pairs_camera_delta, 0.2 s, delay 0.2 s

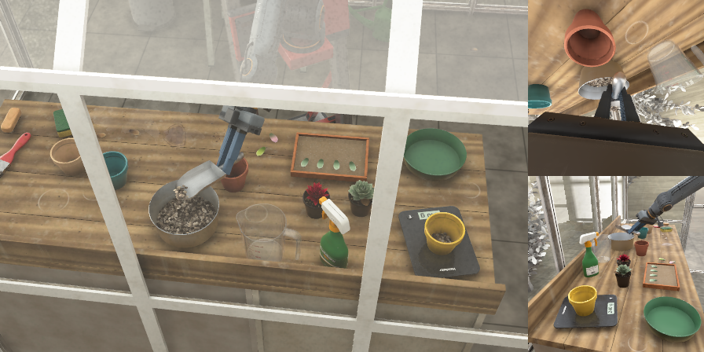R -109 -21 1812, -35 93 14, 62 34 -71, 17. Camera 1522, -4 -64 -77

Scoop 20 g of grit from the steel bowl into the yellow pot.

position x=-4 y=-15 z=-14 rotation rx=+6.5 ry=+4.6 rz=-4.7 grip=-17
